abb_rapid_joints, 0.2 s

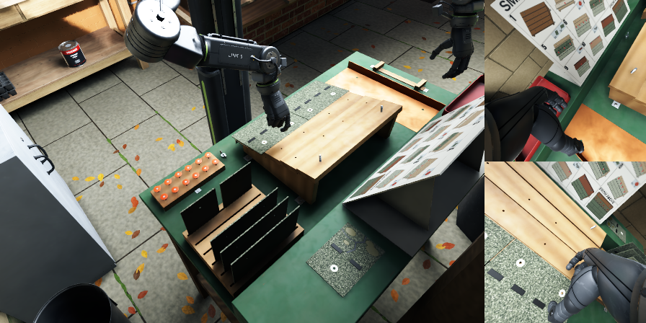R joints 73 49 -118 119 37 -63 94, 381 -173 961, -32 1 -95, 94 -7 -32, 40, tips 13 3 100, 13 75 100, 5 36 62, -8 34 55, -18 33 50. L joints 54 33 -46 57 62 -74 -7, 617 280 1036, -34 0 -94, -88 34 32, 60, tips 12 -3 105, 18 -75 105, 3 -76 105, -10 -76 102, -23 -76 91. Torso joints 926. Base. Camera 892 -677 1625, -53 38 -76, 65 75 -8
T_ROB_R: MoveAbsJ [73.3,49.3,-117.5,119.2,36.9,-62.7,94.2], vmax, fine, tool0;
T_ROB_R: g_MoveTo 40.2;
T_ROB_R: Set_thumb [13.2,2.9,100.2];
T_ROB_R: Set_index [12.9,74.9,100.2];
T_ROB_R: Set_middle [5.2,36.3,62.3];
T_ROB_R: Set_ring [-8.0,34.0,55.4];
T_ROB_R: Set_little [-18.2,33.1,49.8];
T_ROB_L: MoveAbsJ [54.5,33.0,-45.7,56.7,62.3,-73.7,-7.5], vmax, fine, tool0;
T_ROB_L: g_MoveTo 60.1;
T_ROB_L: Set_thumb [12.4,-2.8,104.8];
T_ROB_L: Set_index [17.7,-75.3,105.3];
T_ROB_L: Set_middle [3.5,-75.7,105.1];
T_ROB_L: Set_ring [-10.4,-76.4,102.1];
T_ROB_L: Set_little [-22.8,-76.5,91.2];
Set_torso [925.8];
Set_base [0.0,0.0,0.0];

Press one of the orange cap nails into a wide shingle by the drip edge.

T_ROB_R: MoveAbsJ [67.7,57.5,-120.1,124.7,20.6,-66.1,106.3], vmax, fine, tool0;
T_ROB_R: g_MoveTo 27.2;
T_ROB_R: Set_thumb [13.2,12.9,90.2];
T_ROB_R: Set_index [12.8,64.9,91.3];
T_ROB_R: Set_middle [5.3,36.3,62.2];
T_ROB_R: Set_ring [-8.0,34.1,54.7];
T_ROB_R: Set_little [-18.0,33.1,49.8];
T_ROB_L: MoveAbsJ [54.4,33.0,-45.7,56.7,62.3,-73.6,-7.5], vmax, fine, tool0;
T_ROB_L: g_MoveTo 60.0;
T_ROB_L: Set_thumb [12.6,-3.5,104.7];
T_ROB_L: Set_index [17.7,-75.5,105.3];
T_ROB_L: Set_middle [3.5,-75.8,105.2];
T_ROB_L: Set_ring [-10.4,-76.2,102.1];
T_ROB_L: Set_little [-23.1,-77.9,91.3];
Set_base [0.0,-0.1,0.0];
